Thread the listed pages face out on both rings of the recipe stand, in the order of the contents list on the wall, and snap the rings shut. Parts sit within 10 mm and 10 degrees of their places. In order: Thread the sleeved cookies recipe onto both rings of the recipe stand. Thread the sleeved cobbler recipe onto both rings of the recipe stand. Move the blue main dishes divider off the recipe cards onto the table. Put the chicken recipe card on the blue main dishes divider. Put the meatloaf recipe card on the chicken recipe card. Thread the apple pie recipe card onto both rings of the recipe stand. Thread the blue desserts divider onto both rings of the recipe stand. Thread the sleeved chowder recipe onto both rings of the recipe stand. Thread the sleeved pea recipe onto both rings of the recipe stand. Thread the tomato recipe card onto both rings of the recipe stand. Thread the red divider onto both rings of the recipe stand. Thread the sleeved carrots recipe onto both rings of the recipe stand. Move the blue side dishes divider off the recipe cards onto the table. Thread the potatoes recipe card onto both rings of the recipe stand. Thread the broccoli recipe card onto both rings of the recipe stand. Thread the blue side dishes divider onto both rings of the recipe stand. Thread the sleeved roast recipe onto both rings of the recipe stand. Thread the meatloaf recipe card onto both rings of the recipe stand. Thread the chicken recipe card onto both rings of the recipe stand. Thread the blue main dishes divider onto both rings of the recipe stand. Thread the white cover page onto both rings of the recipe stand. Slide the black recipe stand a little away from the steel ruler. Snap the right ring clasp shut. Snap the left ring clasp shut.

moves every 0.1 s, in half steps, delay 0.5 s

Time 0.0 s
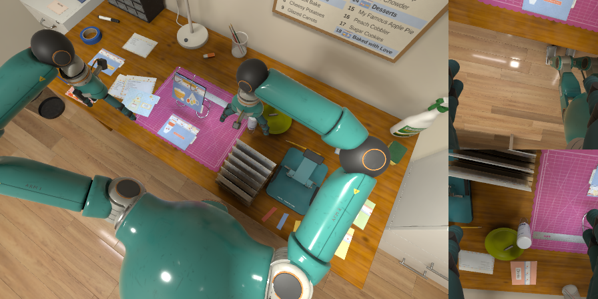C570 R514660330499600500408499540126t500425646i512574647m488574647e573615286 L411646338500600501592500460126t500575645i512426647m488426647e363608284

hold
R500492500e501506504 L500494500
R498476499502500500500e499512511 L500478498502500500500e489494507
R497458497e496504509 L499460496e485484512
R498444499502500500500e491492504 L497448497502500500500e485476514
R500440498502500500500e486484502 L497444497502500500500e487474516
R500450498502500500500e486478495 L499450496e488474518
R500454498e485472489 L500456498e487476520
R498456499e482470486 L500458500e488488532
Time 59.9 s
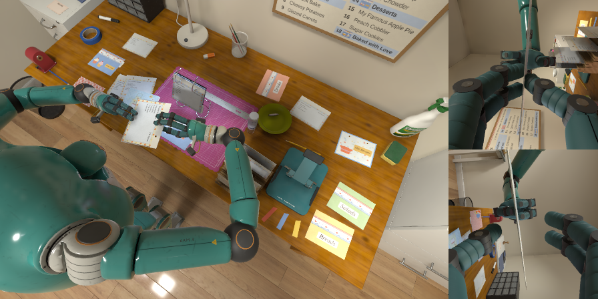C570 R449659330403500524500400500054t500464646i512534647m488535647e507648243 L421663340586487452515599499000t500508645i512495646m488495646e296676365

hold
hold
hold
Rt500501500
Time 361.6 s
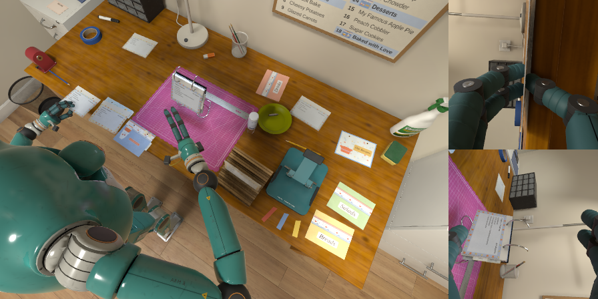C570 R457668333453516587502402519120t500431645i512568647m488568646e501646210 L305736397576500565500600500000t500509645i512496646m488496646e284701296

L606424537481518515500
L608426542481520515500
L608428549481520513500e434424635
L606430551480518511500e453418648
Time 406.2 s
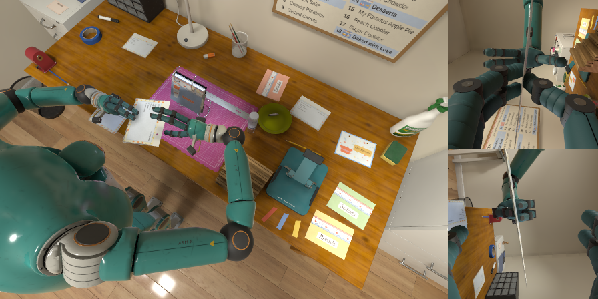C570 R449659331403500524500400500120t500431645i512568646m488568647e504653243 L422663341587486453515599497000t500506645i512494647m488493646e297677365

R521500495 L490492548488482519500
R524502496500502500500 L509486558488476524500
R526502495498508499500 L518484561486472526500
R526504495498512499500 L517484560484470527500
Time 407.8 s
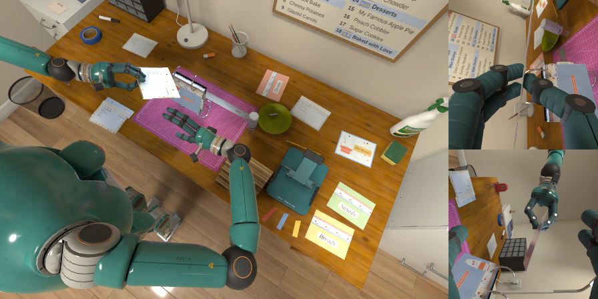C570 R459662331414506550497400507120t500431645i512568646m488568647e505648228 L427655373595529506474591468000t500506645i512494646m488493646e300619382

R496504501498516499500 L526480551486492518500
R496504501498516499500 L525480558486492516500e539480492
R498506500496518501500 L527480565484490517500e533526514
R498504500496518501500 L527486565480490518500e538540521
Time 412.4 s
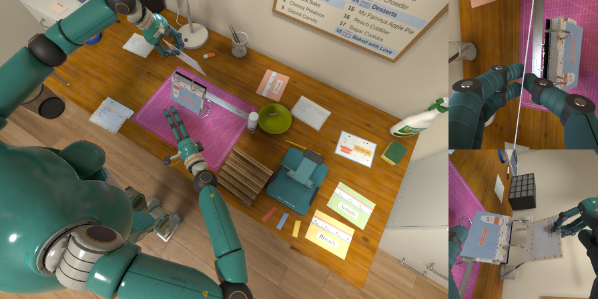C570 R457667333453515587502402518120t500431645i512568646m488568647e501644211 L456654402543589513448536423000t500507645i512495646m488493646e363631380

L492500475502500500500
L492502486t500487493i500509496m500509496
Lt500487493
Li500507497
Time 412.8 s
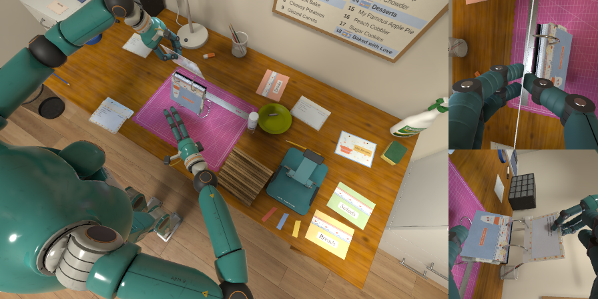C570 R457667333453515587502402518120t500431645i512568646m488568647e501644211 L455655397542590510453532418000t500507645i512495646m488493646e363632380

L500500500m500512495
L500500502
L505498511498502500500
L509496520m500512494
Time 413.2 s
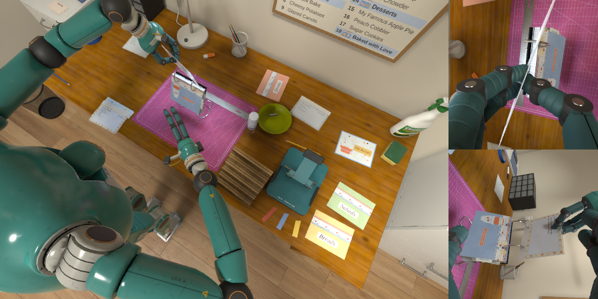C570 R457667333453515587502402518120t500431645i512568646m488568647e501644211 L454655393542590511453532418000t500503644i512499644m488493646e361634381

L506500525500498500500
L499504527504498501500m500511495
L500504525506504500500
L507500521508508498500
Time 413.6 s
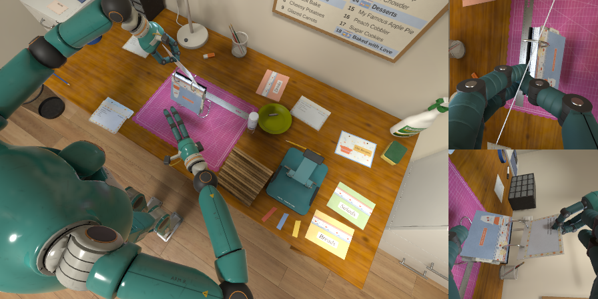C570 R457667333453515587502402518120t500431645i512568646m488568647e501644211 L454655393542590510452532418000t500502643i512499645m488492646e361634381

L512498524510512498500
L513498526510512499500i500511494
L508498516
hold
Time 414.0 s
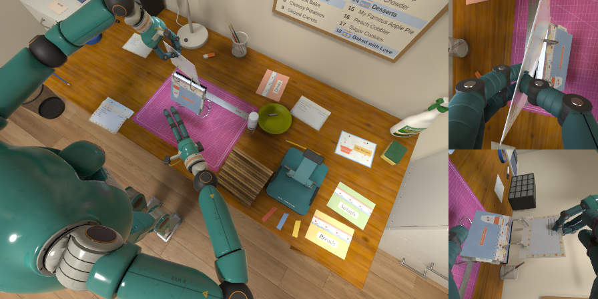C570 R457667333453515587502402518120t500431645i512568646m488568647e501644211 L455654399542590511452533419000t500501643i512497646m488494646e363632380

hold
hold
L498500500503496497500
L498500499505494495500
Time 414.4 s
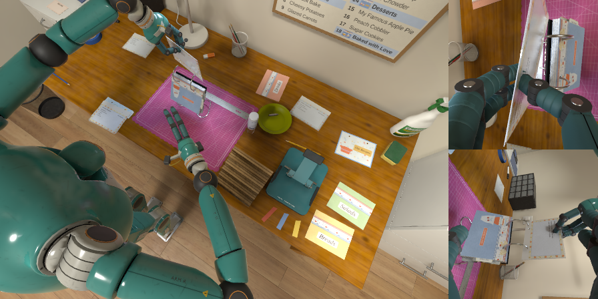C570 R457668333453515587502402518120t500431645i512568646m488568647e501644211 L457654404544589513446538425000t500501643i512496646m488494646e364631380

L496502499506492492500t500490495i500515493m500513494
L498502499508490492500
L498502499510488491500
L498500499508488490500
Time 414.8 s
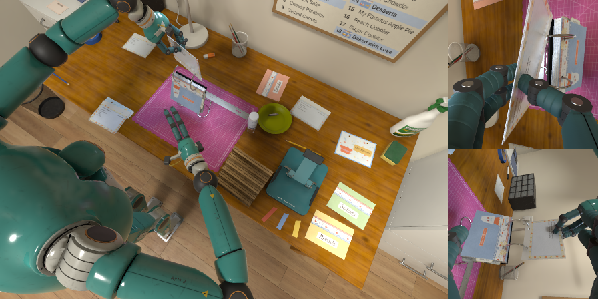C570 R457667333453515587502402518120t500431645i512568646m488568647e501644211 L457654404544589514446538425000t500501643i512494647m488492647e364631379

L498500499506490490500
L498502499504494493500
Li500518491m500516492
L500500500502498500500
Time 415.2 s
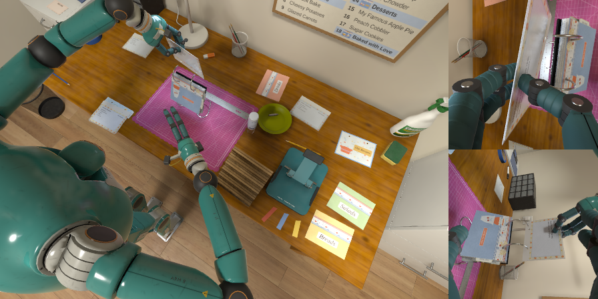C570 R457667333453515587502402518120t500431645i512568646m488568647e501644211 L457654404547585522454545424000t500502643i512492648m488491648e361633381

hold
hold
L496500493
L494502483
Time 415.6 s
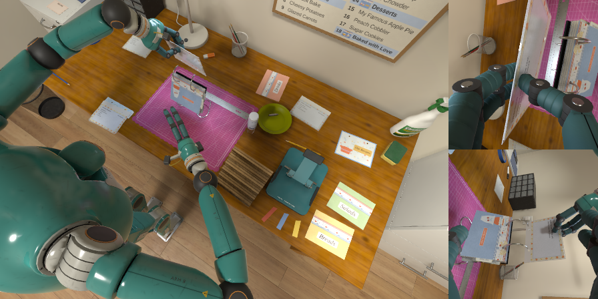C570 R457667333453515587502402518120t500431645i512568646m488568647e501644211 L456654404551581528461551423000t500502643i512492648m488490648e358636382

L493500481500498500500
L494500483
L491502482502498500500
L487504481503500497500
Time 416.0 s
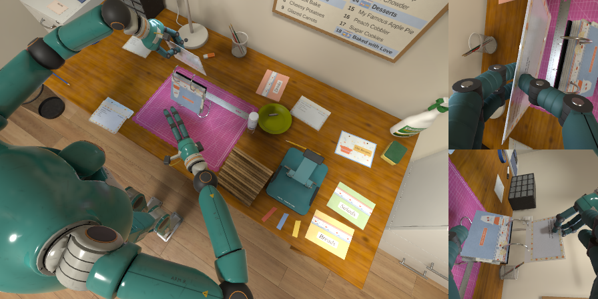C570 R457667333453515587502402518120t500431645i512568646m488568647e501644211 L456654404551581529462552423000t500502643i512492648m488490648e358636382

L487502483502500500500
L492498484498500500500
L491500482500500500500i500513493m500512494
L489504482504500499500t500490494i500511494m500510495
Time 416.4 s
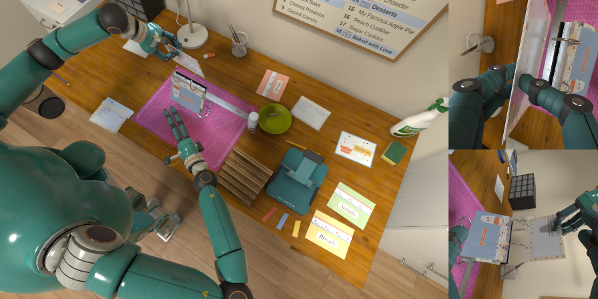C570 R457667333453515587502402518120t500431645i512568646m488568647e501644211 L455654400551581530463552423000t500502643i512492648m488490648e357637382

L491504488t500489494
Li500510495
hold
hold
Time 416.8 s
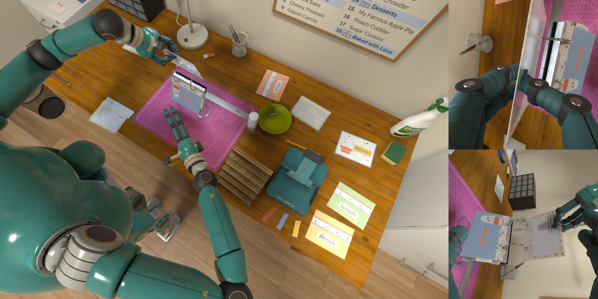C570 R457667333453515587502402518120t500431645i512568646m488568647e501644211 L452654396551580531463553423000t500501643i512496646m488495646e355639383

hold
hold
L506496509496500501500
L512494515494500501500
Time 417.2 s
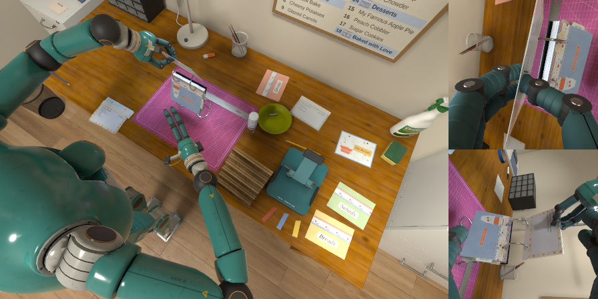C570 R457667333453515587502402518120t500431645i512568646m488568647e501644211 L451655394552579532464555424000t500501643i512497646m488494646e353640383

L513496519498500500500e506486500
L509502518
L509500518
L511496518499500502500
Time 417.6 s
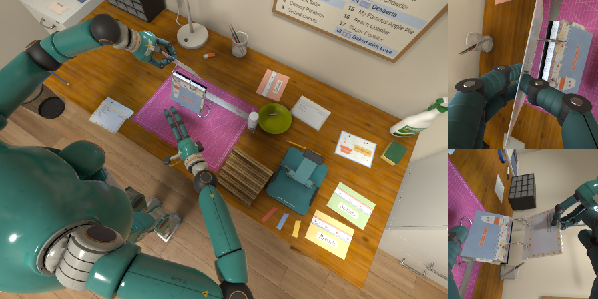C570 R457667333453515587502402518120t500431645i512568646m488568647e501644211 L451655394552579532464554424000t500501643i512497646m488494646e353640383

L511496518
L509500518500502500500i500513494
L510500522
L513498526498502500500
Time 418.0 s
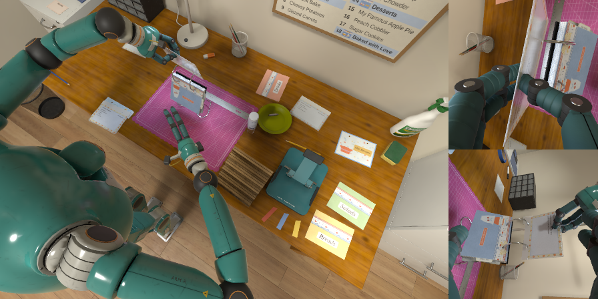C570 R457667333453515587502402518120t500431645i512568646m488568647e502644211 L453655398551580531463553423000t500501643i512496646m488494646e355638383

L509498518
hold
L500500500t500489494i500516491m500514493
hold
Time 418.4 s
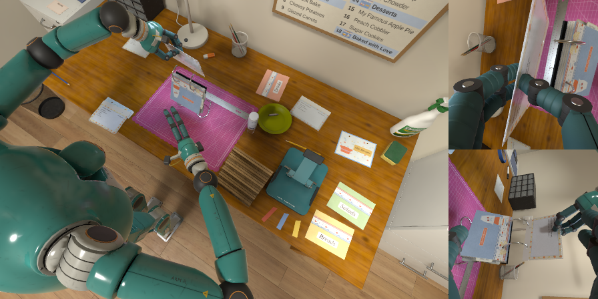C570 R457667333453515587502402518120t500431645i512568646m488568647e502644211 L455654402551581530462552423000t500502643i512494647m488492646e357636382

hold
L499500496496496499500
L498498492488494501500
L497498488485492504500
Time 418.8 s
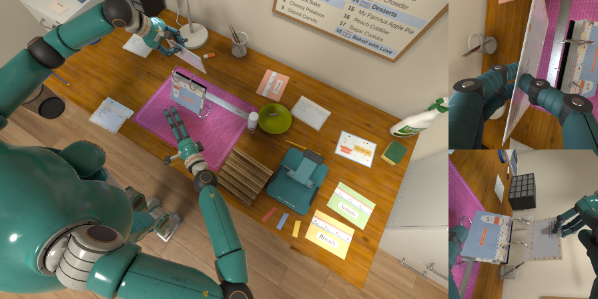C570 R457667333453515587502402518120t500431645i512568646m488568647e502644211 L457654405550581529461551423000t500503644i512493648m488491647e359635382

L497496488483492504500
L498498490485492504500
L498498492488492503500
L499498494492496502500
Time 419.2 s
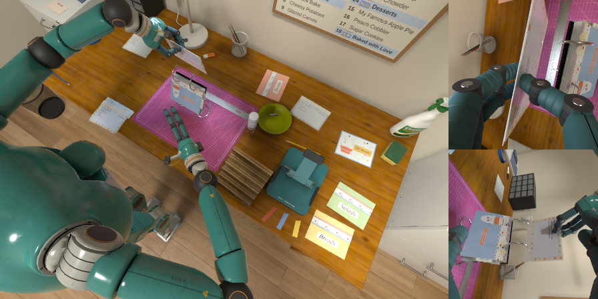C570 R457667333453515587502402518120t500431645i512568646m488568647e502644211 L457654404550582528463549421000t500503644i512492648m488491647e359635382

hold
hold
hold
L499502496
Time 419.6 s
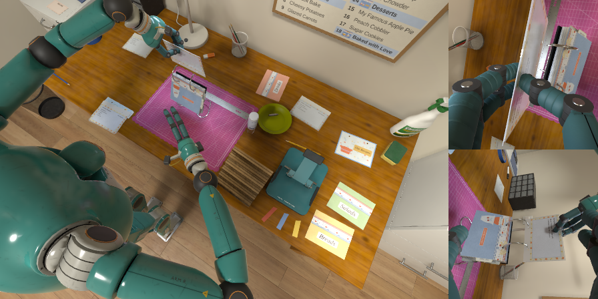C570 R457667333453515587502402518120t500431645i512568646m488568647e502644211 L456654402546586521466539414000t500503644i512492648m488491647e361634381

L497502495500498502500
L494502493
L494498491500500502500
L492500492
L492500494
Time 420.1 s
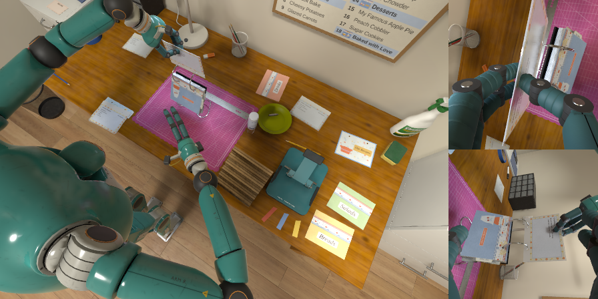C570 R457667333453515587502402518120t500431645i512568646m488568647e502644211 L456654401545587519467536413000t500503644i512492648m488491647e362633380

L492502494500500498500
L492500494t500491496i500513494
L495500495500500498500m500512495
L498500499t500490495
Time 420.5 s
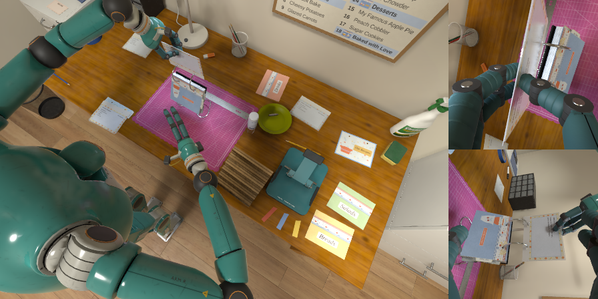C570 R457667333453515587502402518120t500431645i512568646m488568647e502644211 L455654400544587520467536413000t500503644i512492648m488491647e361634381

Li500511494m500510496
Lt500488494i500510495
hold
L500500498
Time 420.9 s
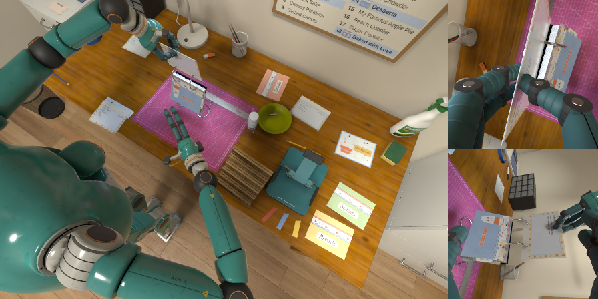C570 R457667333453515587502402518120t500431645i512568646m488568647e502644211 L453654398545587520467536413000t500502643i512496646m488493646e359635381

L494502493500504498500
L487504489500506498500
L486506487498508500500
L490510484500508502500
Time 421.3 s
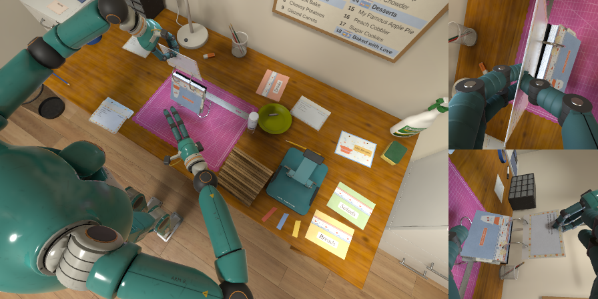C570 R457667333453515587502402518120t500431645i512568646m488568647e502644211 L453654398545587519468536413000t500502644i512497646m488495646e359635382

L484516471516502492500
L474520457534498479500
L466532449544496470500
L468540448549498467500i500512494
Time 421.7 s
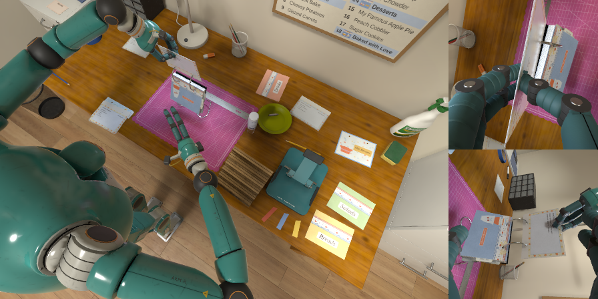C570 R457667333453515587502402518120t500431645i512568646m488568647e502644211 L452654397547587518466536413000t500501643i512496646m488495646e357636382

L480530462535500476500t500489494
hold
L501500498501500498500
hold
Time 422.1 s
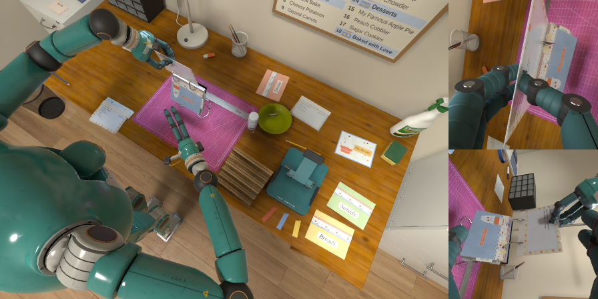C570 R457667333453515587502402518120t500431645i512568646m488568647e502644211 L448657391552581527467549419000t500501643i512496646m488494646e350642384

hold
L496510491507500496500t500491495i500511495m500509495
L491524482514500492500t500497498i500504498m500504498
L485538475521500486500t500502500i500499500m500499500
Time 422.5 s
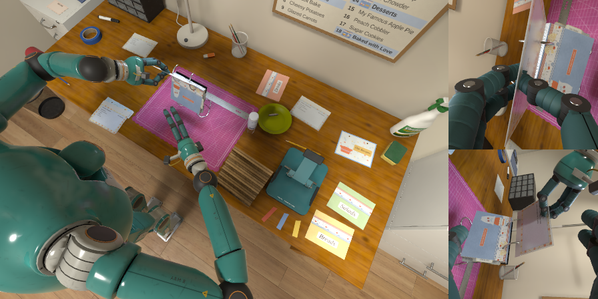C570 R457667333453515587502402518120t500431645i512568646m488568647e502644211 L444662384564562545478572434000t500501643i512496646m488494646e341652383

L484542471525500483500t500508501i500493500m500494500e471548485
L487546472528500480500t500518502i500485500m500486500e472552478
L492548477530500480500t500520502i500483500m500486500e473558474
L495552481530500480500e475564467
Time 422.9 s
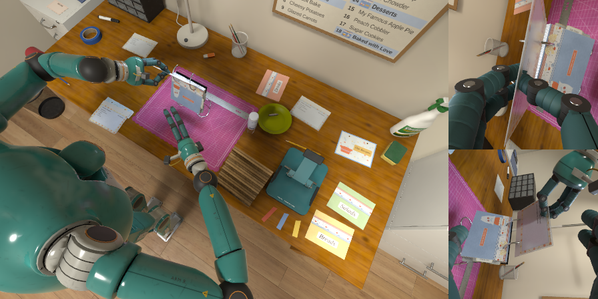C570 R457667333453515587502402518120t500431645i512568646m488568647e501644211 L443663383565560546479573435000t500501643i512496646m488494646e340653383

L498556486532498479500m500495500e476564463
L503560495532498479500e478560462
L506564500531500484500e482552463
L507570504529502493500e490542470
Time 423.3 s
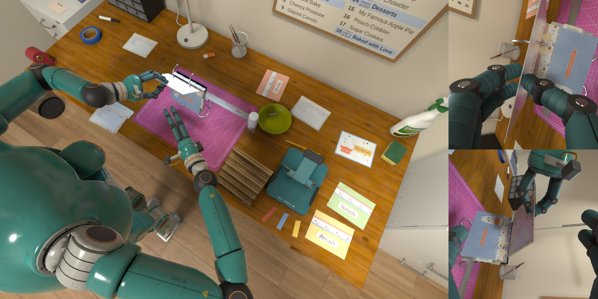C570 R457667333453515587502402518120t500431645i512568646m488568647e501644211 L440671378571543556488585449004t500509644i512489647m488488647e335663380

L509566510529502499500e498528478
L507566513526502506500e504520483
L505562511523500509500e507516486
L504560509518500508500e509516485
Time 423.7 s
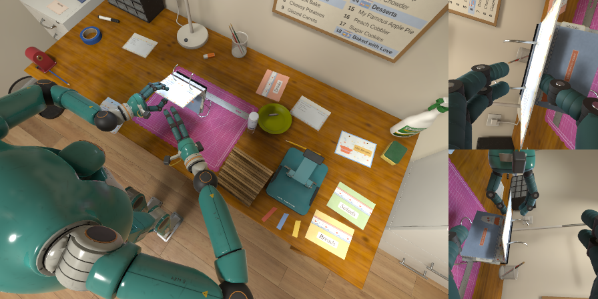C570 R457667333453515587502402518120t500431645i512568646m488568647e501643211 L440682375575518563502595470029t500524646i512477647m488477647e330676372

L503556505512500505500e506516484
L488544495e494514485
L472530478e480512487
L454514464500500500500e465510491
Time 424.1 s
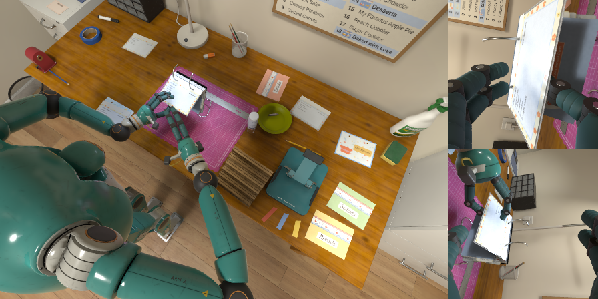C570 R457667333453515587502402518120t500431645i512568646m488568647e502644211 L442697377577504564503599490030t500524646i512477647m488477647e329684367

R500500500 L448498458
L454494464
L471492474
L484498487
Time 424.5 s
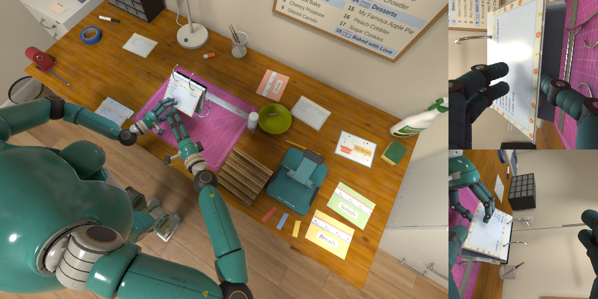C570 R457667333453515587502402518120t500431645i512568646m488568647e501643211 L442708377576500564500600500030t500524646i512477647m488477647e329687363

L495500497
hold
hold
hold
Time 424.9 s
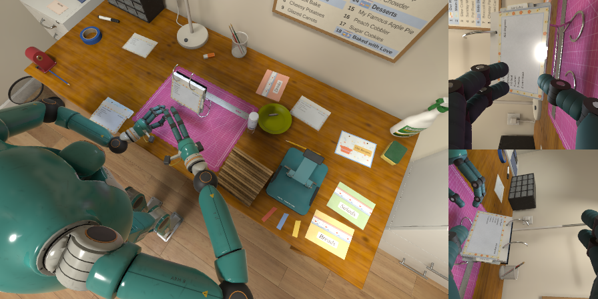C570 R457667333453515587502402518120t500431645i512568646m488568647e501644211 L432710370577500564500600500030t500524646i512477647m488477647e321689361

L492500500497498503500t500504500i500496500m500496500
L481502499493496506500t500512500i500488500m500487500
L465504501488492511500t500520500i500480500m500480500e480494503
L453504502486486516500t500525500i500475500m500475500e478494502
L449504501482478519500t500526500i500473500m500473500e482502494
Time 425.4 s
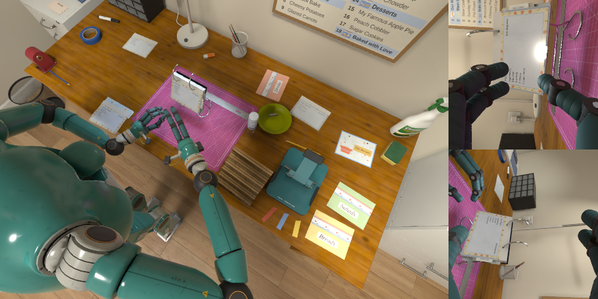C570 R457667333453515587502402518120t500431645i512568646m488568647e501644211 L430709368576500564500600500030t500524646i512477647m488477647e320689361

L450504498479474522500t500525500i500473500m500473500e493510487
L452504500479472522500t500524499i500479500m500476499e503514487
L457502501479470522500t500515499i500486499e511514487
L460504504476472521500i500493499
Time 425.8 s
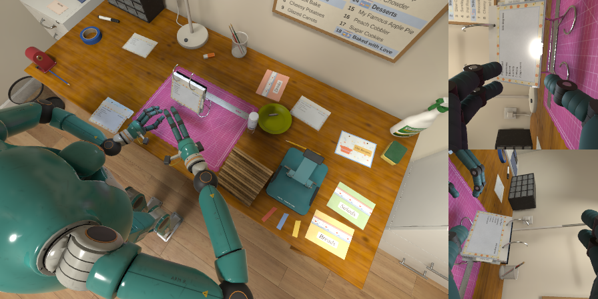C570 R457667333453515587502402518120t500431645i512568646m488568647e501644211 L426710368574507567495600495051t500535646i512466647m488467647e317689361

L461502508474474519500t500502500m500498500
L459504510472476518500
L460504514470478518500i500499500
L457506517467480517500
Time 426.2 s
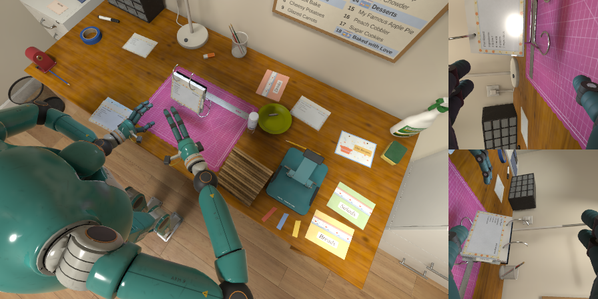C570 R457667333453515587502402518120t500431645i512568646m488568647e502644211 L414711369559528576482596479117t500567646i512433648m488433647e314690359

L454508520465484515500
L448510524462490514500e466482513
L442510523461494510500e450474515
L429514520461498508500
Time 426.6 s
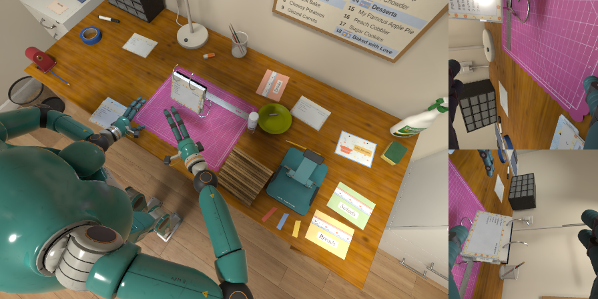C570 R457668333453515587502402518120t500431645i512568646m488568647e501644211 L405712370538550578475587457126t500575646i512427647m488426646e316692357

L418516517463504508500
L409516509470510506500
L405516500478512502500
L403514492484512502500
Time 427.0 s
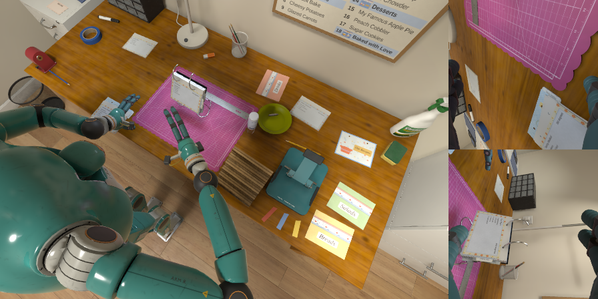C570 R457667333453515587502402518120t500431645i512568646m488568647e501644211 L395715374523572565472569433126t500575646i512426647m488426647e312690358

L404514490490510502500
L408516489491506504500
L415520489489502507500e429426475
L425528497486498512500
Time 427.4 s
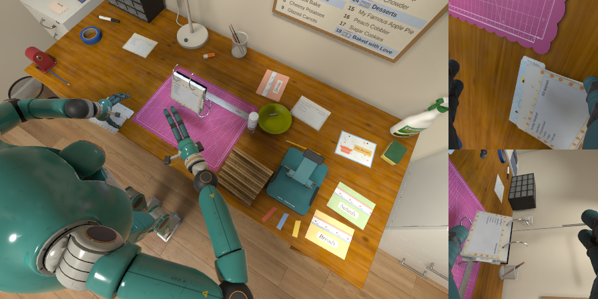C570 R457667333453515587502402518120t500431645i512568646m488568647e501644211 L378718377519588544467548419126t500575646i512426647m488426647e294682359

L438538501485496512500
L460544504488496509500
L478544502491496506500
L490536501
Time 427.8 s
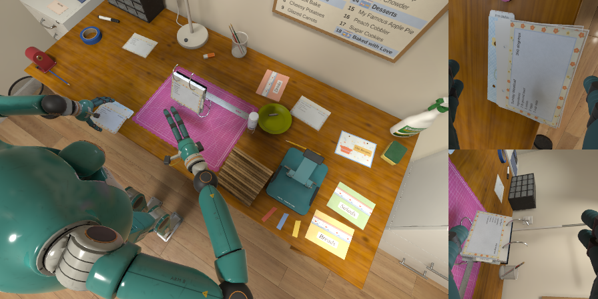C570 R457667333453515587502402518120t500431645i512568646m488568647e501644211 L357721375520592534460539417126t500575646i512426647m488426647e271668351

L498524500
L500512500
hold
hold
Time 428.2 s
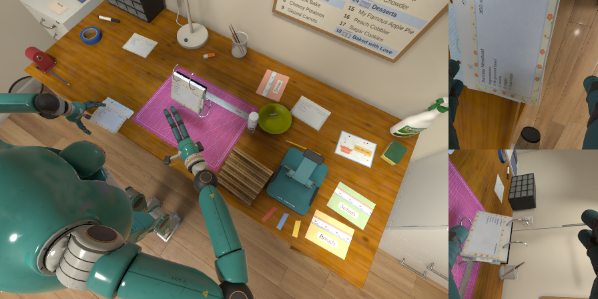C570 R457667333453515587502402518120t500431645i512568646m488568647e502644211 L344729375513596525459528413126t500575646i512426647m488426647e264659349

hold
L500506500
L500514498500498502500
L500512498500496502500
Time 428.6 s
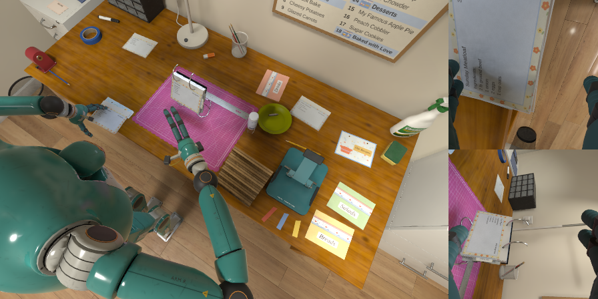C570 R457667333453515587502402518120t500431645i512568646m488568647e502644211 L342735375511597523460526412126t500575646i512426647m488426647e264662348

hold
hold
L500500500
L493502504
L478504512
